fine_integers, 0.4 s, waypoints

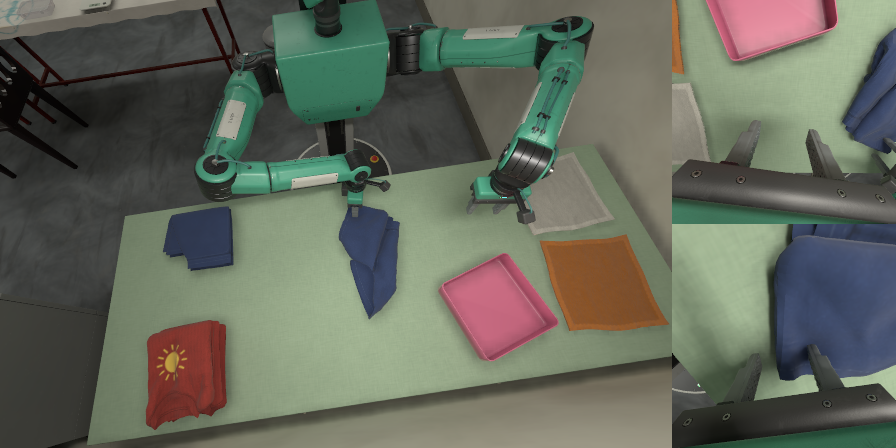R 446 13 21, 10 -3 -99, 97 -23 10, 56. L 620 317 235, 0 0 -100, -17 -99 0, 55. Base. Camera 916 -61 947, -41 0 -91, 14 99 -6
44558,1350,2058,23924,18992,919,5595,61955,31700,23498,31280,-2654,-48,5541,0,0,0

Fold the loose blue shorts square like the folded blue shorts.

44601,1299,1376,23924,18990,918,5595,61951,31700,23503,31279,-2655,-46,5541,-3,2,-1
